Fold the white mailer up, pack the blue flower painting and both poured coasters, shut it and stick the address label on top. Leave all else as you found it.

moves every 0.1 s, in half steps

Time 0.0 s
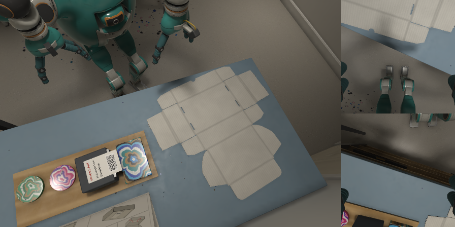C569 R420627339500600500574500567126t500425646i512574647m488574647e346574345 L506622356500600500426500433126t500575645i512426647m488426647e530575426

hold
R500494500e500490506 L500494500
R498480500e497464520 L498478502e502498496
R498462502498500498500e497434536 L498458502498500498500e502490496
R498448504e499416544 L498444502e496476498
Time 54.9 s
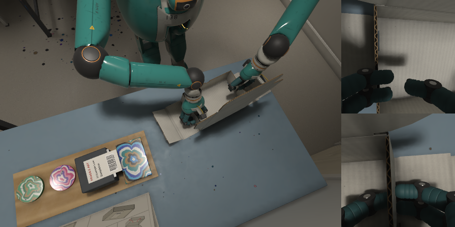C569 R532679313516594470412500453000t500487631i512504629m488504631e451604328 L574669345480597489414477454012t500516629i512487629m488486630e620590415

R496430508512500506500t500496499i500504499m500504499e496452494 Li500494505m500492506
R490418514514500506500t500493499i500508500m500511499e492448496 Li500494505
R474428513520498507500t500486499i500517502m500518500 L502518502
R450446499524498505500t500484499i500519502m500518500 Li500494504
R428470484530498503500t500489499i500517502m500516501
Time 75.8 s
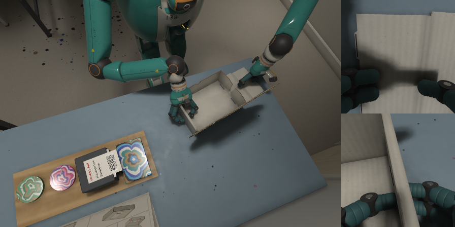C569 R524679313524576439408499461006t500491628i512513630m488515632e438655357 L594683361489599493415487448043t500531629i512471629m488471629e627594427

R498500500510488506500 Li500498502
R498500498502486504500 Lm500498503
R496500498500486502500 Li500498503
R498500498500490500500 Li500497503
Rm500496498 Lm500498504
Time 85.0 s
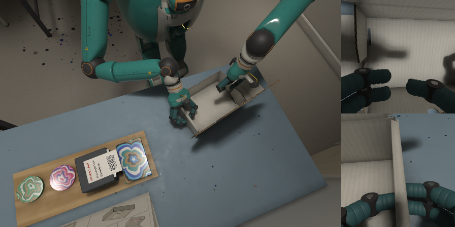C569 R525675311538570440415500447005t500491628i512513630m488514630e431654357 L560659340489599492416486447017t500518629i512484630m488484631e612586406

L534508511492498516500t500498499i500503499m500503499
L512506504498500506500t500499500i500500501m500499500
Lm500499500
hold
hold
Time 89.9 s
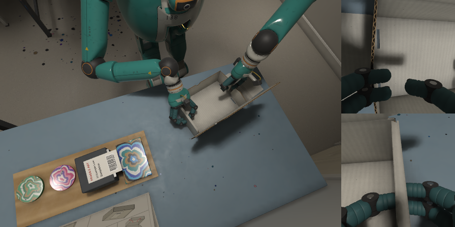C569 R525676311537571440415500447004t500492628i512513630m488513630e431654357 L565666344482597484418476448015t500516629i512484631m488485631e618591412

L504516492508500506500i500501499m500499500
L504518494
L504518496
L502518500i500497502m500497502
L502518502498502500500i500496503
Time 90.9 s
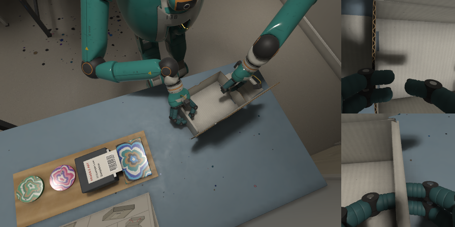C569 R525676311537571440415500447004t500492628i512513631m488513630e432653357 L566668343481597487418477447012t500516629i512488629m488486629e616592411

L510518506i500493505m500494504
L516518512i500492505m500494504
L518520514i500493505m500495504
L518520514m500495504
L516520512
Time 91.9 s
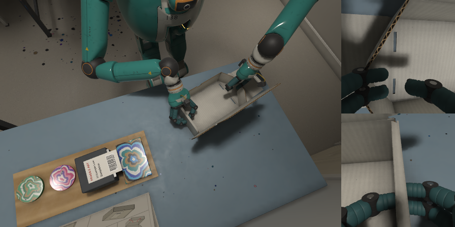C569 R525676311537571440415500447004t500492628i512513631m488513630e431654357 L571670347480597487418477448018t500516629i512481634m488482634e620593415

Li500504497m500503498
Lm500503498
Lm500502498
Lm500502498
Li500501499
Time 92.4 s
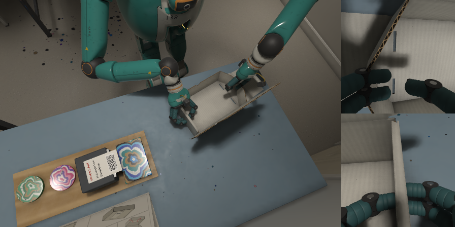C569 R525676311537571440415500447004t500492628i512513631m488513630e431654357 L571670347480597487418476448015t500516629i512484631m488484631e620593416

L500494500
L502466506502498504500
L506442512504490508500
L516450516511472524500
L525472521519454539500
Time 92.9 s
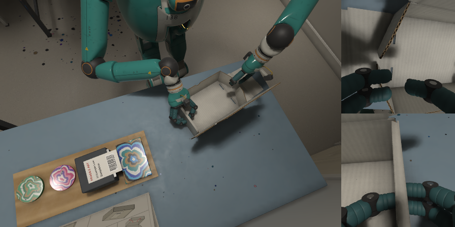C569 R525676311537571440415500447004t500492628i512513631m488513630e431654357 L573661349473595488426471439014t500516629i512485630m488485630e623589420

L531484523523446545500e531512553
L531486521521446547500e529514555
L530490519521446547500
L526498517521444547500
L522504511521444545500
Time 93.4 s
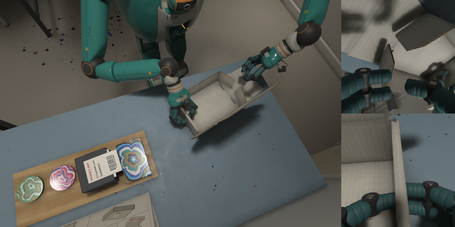C569 R525676311537571440415500447004t500492628i512513631m488513630e431654357 L579657354444582485474466410014t500516629i512485630m488485630e631594435

L516512506521446545500
L508522498521448545500
L504530492521446547500
L502534490521444547500
L500530490519450541500
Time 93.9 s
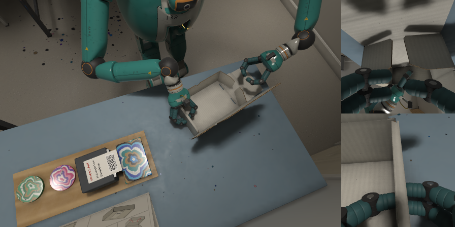C569 R525676311537571440415500447004t500492628i512513631m488513630e431654357 L582662353426556462540491409014t500516629i512485630m488485630e633605445

L498518494511472524500
L498506498
hold
hold
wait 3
L500498498
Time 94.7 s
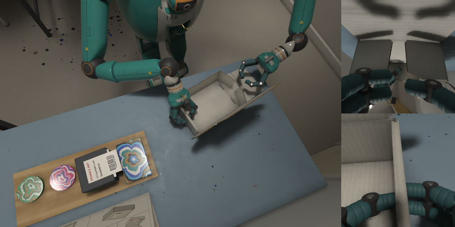C569 R525676311537571440415500447004t500492628i512513631m488513630e431654357 L582664352425550456551500414014t500516629i512485630m488485630e633609448

hold
hold
hold
Lt500505504i500496504m500495504
Lt500526512i500474513m500474513
Lt500556510i500443512m500444513
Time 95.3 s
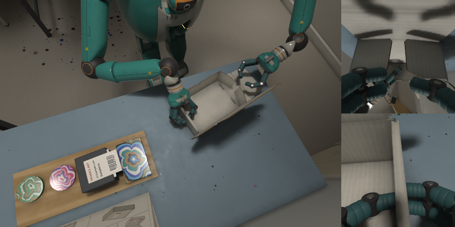C569 R525676311537571440415500447004t500492628i512513631m488513630e431654357 L582664352425550456551500414040t500529637i512472639m488472639e633608448

Rt500513491 Lt500570498i500423497m500429500
Lt500559488i500438487m500442491
Lt500536486m500465487
Lt500515491i500485490m500484491
Lt500508494m500490492
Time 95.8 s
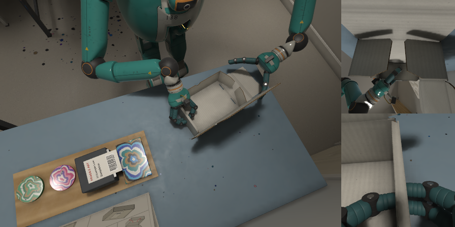C569 R525676311537571440415500447004t500492628i512513631m488513630e431654357 L582664352425550456551500414126t500599628i512399630m488403633e633608448

hold
L490508496
L476518485t500501499
L469524479
L467524477
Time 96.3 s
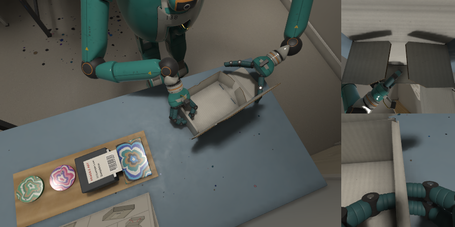C569 R525676311537571440415500447004t500492628i512513631m488513630e431654357 L577668349425550456551500414126t500602626i512397629m488400630e631611444

L467526479
L469526479
L476520483
hold
hold
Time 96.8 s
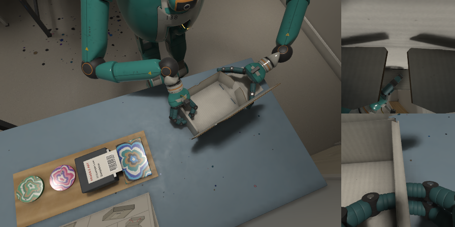C569 R525676311537571440415500447004t500492628i512513631m488513630e431654357 L571672345425550456551500414126t500602625i512397629m488400630e629615439

L500500500
hold
Lt500495505i500506504m500506504
Lt500488510i500514508m500513508
Lt500488510m500513508
Lt500487510i500511506m500511507
Lt500499501i500507505m500500499
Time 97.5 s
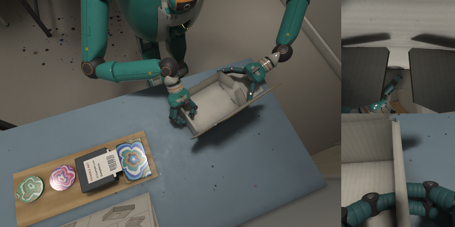C569 R525676311537571440415500447004t500492628i512513631m488513630e431654357 L571672345425550456551500414126t500593634i512411636m488408635e629615439

Lt500494503i500501501m500504502
Lt500490506i500504502m500509505
Lt500485508i500507503m500513507
hold
Lt500486508i500508504m500515508
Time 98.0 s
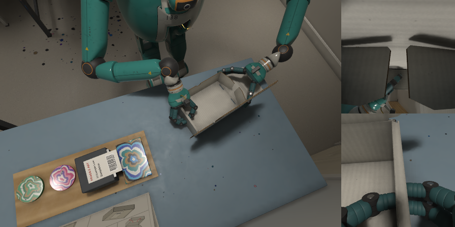C569 R525676311537571440415500447004t500492628i512513631m488513630e431654357 L571672345426550455552500414126t500588637i512416640m488410636e629615439

Lt500488506i500507503m500514507
Li500507503
Lt500489505i500507503m500513506
hold
Li500506503
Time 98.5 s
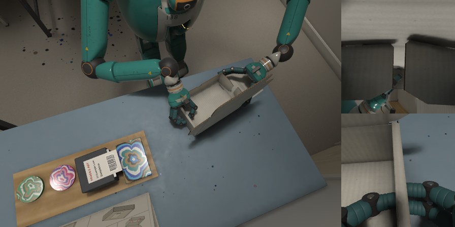C569 R525676311537571440415500447004t500492628i512513631m488513631e431654357 L572672346426550455551500414126t500585639i512419641m488414638e629615439

hold
hold
Lt500491505
Lm500512506
hold
R500504500496500496500t500511492i500490495m500488494 Lt500490505i500507503m500512506
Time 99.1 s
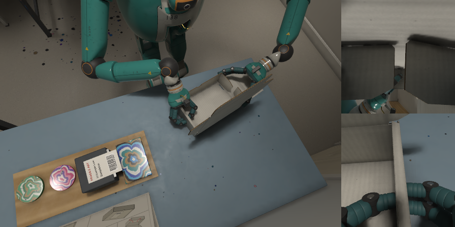C569 R525676311537571440415500447004t500492628i512513631m488513631e431654357 L572672346426550455551500414126t500586639i512420642m488414638e629615439

R500508500492500494500t500509493i500492496m500490495
R500514498488500492500t500508495i500493497m500491496
R500522498484498490500t500507495i500494497m500492496
R500528500484498488500t500505497m500493497
R500534500484498488500
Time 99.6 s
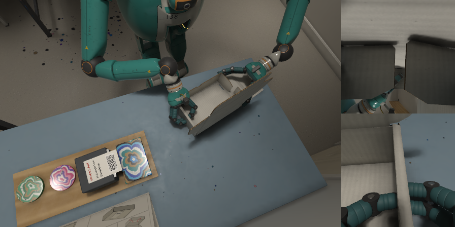C569 R525675311538567436415499448005t500493628i512514631m488514631e430655359 L571672346426550455551499414126t500586639i512421642m488414639e629615439

R500538498t500504498m500493497 Lm500513506
R496538498t500503498i500493496e469514527
R496540496t500502498
hold
Ri500493497
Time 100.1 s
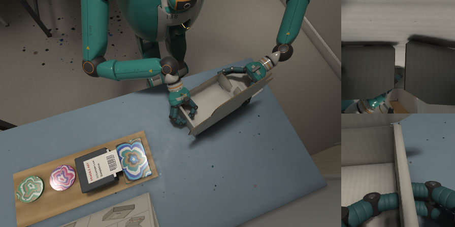C569 R525676311537566435414498449005t500494627i512516631m488516631e431655359 L571672346426549455552500414126t500586639i512421642m488415639e629615439

Rt500502499
Rm500492498
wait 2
R496540496490492484500
R496540496490490482500
R494542496t500501499 Lt500491505i500507503m500514507
R492546494
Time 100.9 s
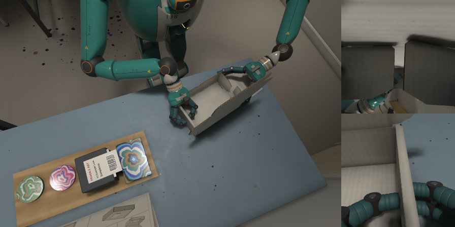C569 R526676311541565436415500447006t500494627i512517632m488518631e430655359 L571672346426550455552500414126t500585639i512422643m488414639e629615440

R490550494 Lm500516507
R500504496500500500500 L500502496500500500500t500489506i500507504m500517508
R500504496m500490497
Ri500493497
Rt500502499m500493497 Lm500518508
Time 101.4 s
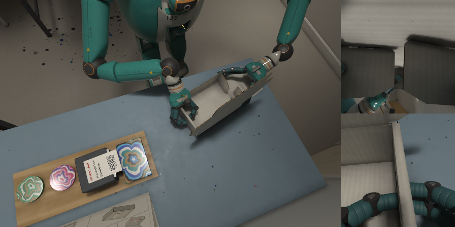C569 R526676310538568437415499448005t500493627i512515631m488516631e432655358 L572672346426550455552500415126t500585640i512424645m488414640e629614440

hold
Ri500495498m500494498 Lt500490505i500502501m500515507
R500504500500496498500t500501499i500498499m500498499 L500504498t500492504i500499499m500512505
R500504498502496500500t500499500i500501500m500501500 L502504502t500493504i500498499m500510505
R500504492502496500500t500497500i500502500m500502500 Lt500494503i500497498m500508504
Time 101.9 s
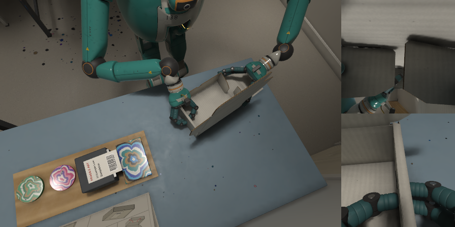C569 R526676310538568438415499447006t500493627i512516632m488517632e431654358 L572671346426550455552500415126t500586640i512424644m488414640e629614440

R502502488502496502500t500496500i500503499m500503499 Li500497499
R502502486502498502500i500503499 Lt500496502m500506503
R502502488502498502500t500498500m500501499 Lt500502499i500496498m500499499
R502504494t500499500i500501500 Lm500497499
Ri500499500
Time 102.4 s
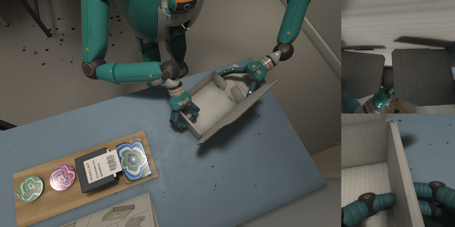C569 R527675307538570439416498445015t500488628i512520631m488521632e432653356 L572671346426550455552500414126t500582641i512419642m488419642e629614440

Ri500498500
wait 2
Ri500498500
Rt500501500
R498506502 L500504502
Ri500498500
hold
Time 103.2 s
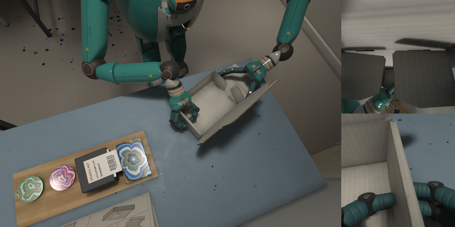C569 R527676307538570439416498445014t500488628i512518632m488521631e432653356 L572672347426550455552500414126t500583641i512418642m488418642e629615441

hold
Rt500499500i500495498m500496498 L500502502500498500500t500506495i500493495m500494495
Rt500506497i500491495m500491496 L498500506500494500500t500515488i500484490m500485489
Rt500512492i500486492m500486493 L496500508502490500500t500518485i500481487m500480487
Rt500513492 L494498510502490500500
Rt500512493i500490496m500490496 L496498512500488500500
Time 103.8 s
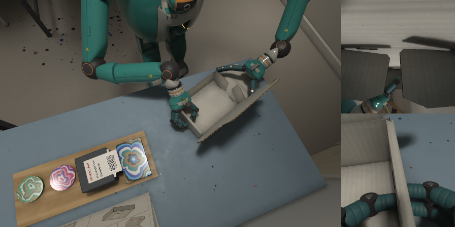C569 R526676308538570440416498445006t500491627i512513629m488514628e432653356 L571672348428550451557501418126t500599628i512402631m488399630e631613443

L496498512500488500500i500496497
Rt500512492i500489495 L494498512500488500500
Rt500513491i500487494m500489495 L494498512500488500500
L496500508500492500500
hold
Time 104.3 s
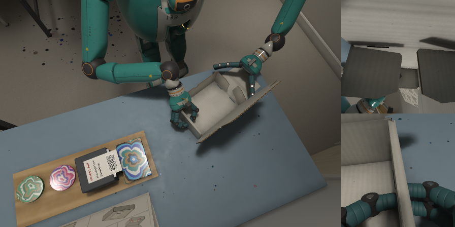C569 R527676307538570439416498445005t500492628i512513630m488514629e432653356 L570671351434550444565500424126t500601626i512400630m488397628e632610447

hold
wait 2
R500500500 L500500500
R500498498
Re500494494
L500500500
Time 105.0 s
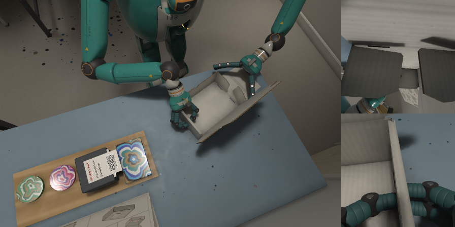C569 R527676307538570439416498445005t500492628i512513630m488514630e432652356 L570671351434550444565500424126t500601626i512400630m488397628e632610447

hold
Rt500514489m500489495
L500502494500502500500
L500504482500506500500
L499508476500506500500
L493510480500504500500
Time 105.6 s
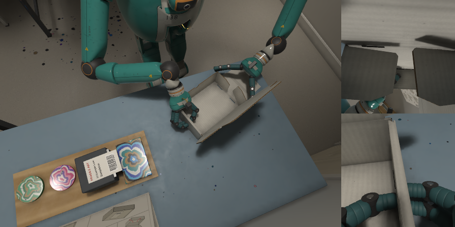C569 R527676307538570439416498445005t500492628i512513630m488514630e432652356 L570671348432550446563500422126t500601626i512400630m488397628e631612444

L490508488
L494504494
hold
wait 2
Rt500511491i500490496m500492497 Lt500492508i500510506m500510506
Rt500509493i500492497m500494498 Lt500488510i500513508m500514508
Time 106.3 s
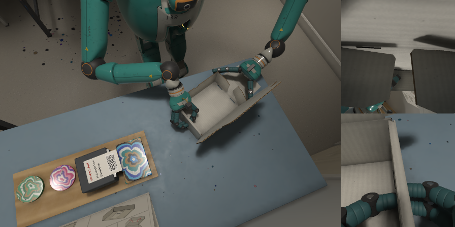C569 R527676307538570439416498445005t500492628i512513630m488514630e432652356 L569672346432550446562500422126t500600627i512401631m488399630e630613442

Rt500507494i500494498m500496499 Lt500488510i500512508m500512507
Rt500506495i500495498m500497499 Lt500494505i500504503m500497498
Rt500505496i500495499m500497500 Lt500499501m500500499
R500500502500500500500i500496499m500498500 Lt500497502i500503501m500504502
Rt500504496 Lt500495503i500506503m500509506
Lt500494503m500506504
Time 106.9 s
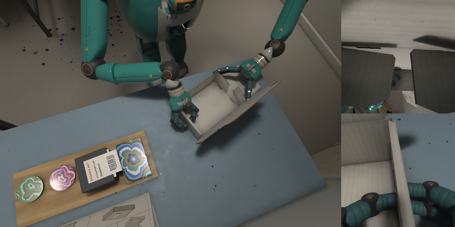C569 R526676307538570439416498445006t500492627i512513631m488515631e432652356 L569672346432550446562500422126t500593634i512413638m488407634e630613442

Ri500496499 Lt500492505i500505503m500508505
Rt500504497m500498499 Lm500507504
hold
Rt500503497 Lm500507504
hold
Ri500496498
R502500500500502500500t500503498 L500502496500502500500
L506500490500506500500
R502500500500504500500 L510500482500510500500
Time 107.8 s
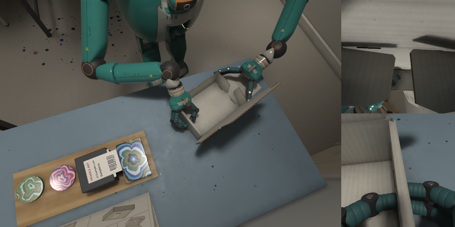C569 R526676307537570439416498446006t500491627i512513631m488515631e432652356 L570672345431550448560500420126t500593634i512413638m488407634e630613441

R502500500500506500500 L515500474500514500500
R502500500500508500500 L519500470500516500500
R502500502500508500500 L519500468500518500500
R500500502500506500500 L513500476500514500500t500493504m500508505
L506500488
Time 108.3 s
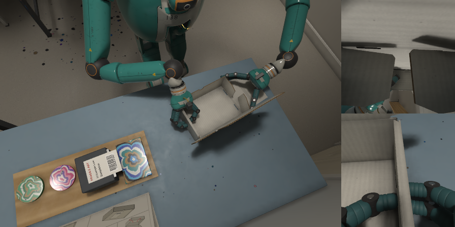C569 R526676307532570437412498453006t500492627i512515632m488515631e435654356 L574673339425550457549500413126t500592634i512413638m488407634e626617433

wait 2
L498500498t500493504i500505502m500510505
L496500498t500490505i500507503m500512506
Lt500490506
hold
Rt500502499
